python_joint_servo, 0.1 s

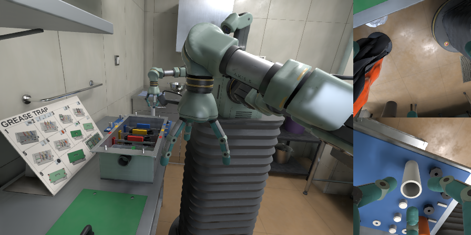R joints 92 84 -97 98 -122 102 3, 386 -538 134, 0 0 -100, -93 36 0, 47, tips 0 -32 147, 27 16 146, -27 16 146. L joints 122 87 -96 131 -124 138 -96, 284 408 277, 0 0 -100, 0 -100 0, 142, tips 0 82 147, 71 -41 147, -71 -41 147. Torso joints 433. Base. Camera 382 790 492, -13 -94 -32, -99 11 7
right.servo_j([1.610, 1.470, -1.700, 1.716, -2.132, 1.779, 0.058])
right.gripper.move(0.047)
right.move_thumb(0.000, -0.032, 0.147)
right.move_index(0.027, 0.016, 0.146)
right.move_middle(-0.027, 0.016, 0.146)
left.servo_j([2.124, 1.525, -1.680, 2.293, -2.163, 2.406, -1.667])
left.gripper.move(0.142)
left.move_thumb(0.000, 0.082, 0.147)
left.move_index(0.071, -0.041, 0.147)
left.move_middle(-0.071, -0.041, 0.147)
torso.move(0.433)
base.move(0.000, 0.000, 0.000)

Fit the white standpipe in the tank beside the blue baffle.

right.servo_j([1.601, 1.467, -1.704, 1.716, -2.128, 1.765, 0.064])
right.gripper.move(0.046)
right.move_thumb(0.000, -0.029, 0.147)
right.move_index(0.026, 0.015, 0.147)
right.move_middle(-0.025, 0.015, 0.147)
